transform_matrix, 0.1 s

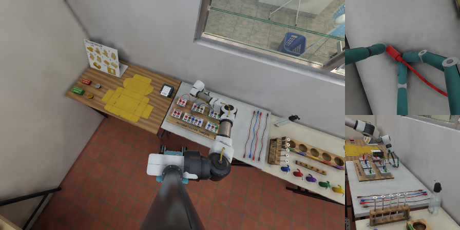R 704 -291 16, 15 -38 -91, -32 85 -41, 21, tips 0 -37 200, 6 3 199, -6 3 199. Base. Camera 36 -3 1156, 36 3 -93, 8 -100 0
matrix: -0.935 -0.321 0.149 0.704 -0.354 0.855 -0.379 -0.291 -0.006 -0.407 -0.913 0.016; gripper: 0.021; thumb: 0.000 -0.037 0.200; index: 0.006 0.003 0.199; middle: -0.006 0.003 0.199
base: 0.000 0.000 0.000

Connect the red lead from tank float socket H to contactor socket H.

gripper: 0.018; thumb: 0.000 -0.033 0.201; middle: -0.005 0.003 0.199
